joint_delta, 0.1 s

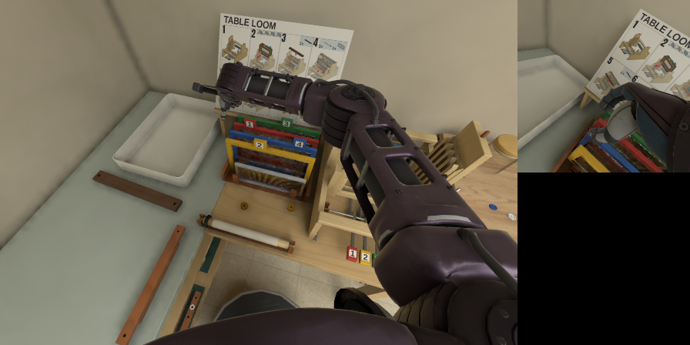R joints 80 15 -91 64 50 -58 82, 669 -3 1030, 7 25 -97, 96 -26 0, 38, tips 12 14 104, 20 65 105, 5 65 105, -9 34 55, -19 34 49. Torso joints 778. Base. Head -10 56. Camera 122 -15 1487, 55 -9 -83, -17 -99 0

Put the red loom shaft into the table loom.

R500499500499500500500500t500500500i501500500m499500500r500500499l500500500 B500500443
